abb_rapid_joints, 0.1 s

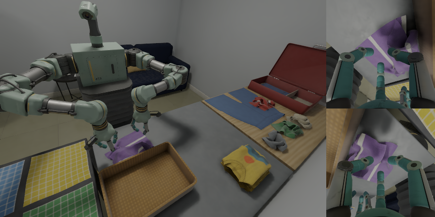R joints 98 29 -109 104 -107 80 44, 481 -95 906, -1 12 -99, -100 -10 0, 37, tips 0 -26 147, 23 13 146, -23 13 147. L joints 89 28 -96 109 -125 102 53, 452 90 906, 0 0 -100, 100 6 0, 36, tips 0 26 147, 22 -13 146, -23 -13 147. Torso joints 356. Base. Camera 959 -130 1492, -65 45 -61, 52 85 8
T_ROB_R: MoveAbsJ [98.4,29.1,-109.0,103.9,-106.7,79.9,44.0], vmax, fine, tool0;
T_ROB_R: g_MoveTo 36.7;
T_ROB_R: Set_thumb [0.0,-26.2,146.6];
T_ROB_R: Set_index [22.8,13.3,146.3];
T_ROB_R: Set_middle [-22.9,13.2,146.9];
T_ROB_L: MoveAbsJ [89.3,27.6,-95.6,109.3,-124.7,102.1,53.4], vmax, fine, tool0;
T_ROB_L: g_MoveTo 35.9;
T_ROB_L: Set_thumb [0.0,26.2,146.9];
T_ROB_L: Set_index [22.2,-12.8,146.2];
T_ROB_L: Set_middle [-22.7,-12.8,146.7];
Set_torso [355.5];
Set_base [0.0,0.0,0.0];

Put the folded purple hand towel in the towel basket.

T_ROB_R: MoveAbsJ [99.2,27.9,-111.0,106.0,-108.5,80.8,42.8], vmax, fine, tool0;
T_ROB_R: Set_thumb [0.0,-26.0,146.5];
T_ROB_R: Set_index [23.2,13.3,146.4];
T_ROB_R: Set_middle [-23.6,13.7,146.8];
T_ROB_L: MoveAbsJ [87.7,27.6,-95.2,116.1,-127.2,103.2,61.8], vmax, fine, tool0;
T_ROB_L: g_MoveTo 36.3;
T_ROB_L: Set_thumb [0.0,26.8,146.4];
T_ROB_L: Set_index [22.3,-12.8,146.3];
T_ROB_L: Set_middle [-23.2,-13.5,146.8];
Set_base [0.1,0.2,0.0];
